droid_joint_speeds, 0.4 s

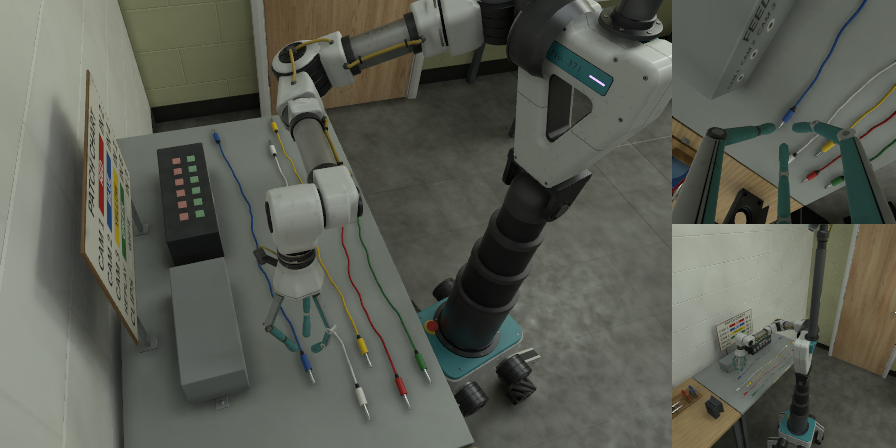R joints 65 31 -80 108 68 -79 -101, 547 8 89, 6 23 -97, -100 9 -4, 30, tips 0 -21 200, 18 10 199, -18 10 199. Torso joints 402. Base. Camera 736 369 920, -35 -53 -77, -86 51 4

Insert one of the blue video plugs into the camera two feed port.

[-0.06, 0.04, -0.01, -0.01, 0.00, 0.01, 0.04, 0.83, 0.000, 0.000, 0.000, 0.000, 0.000, 0.000, 0.000, 0.000, 0.000, 0.000, 0.000, 0.000, 0.000]
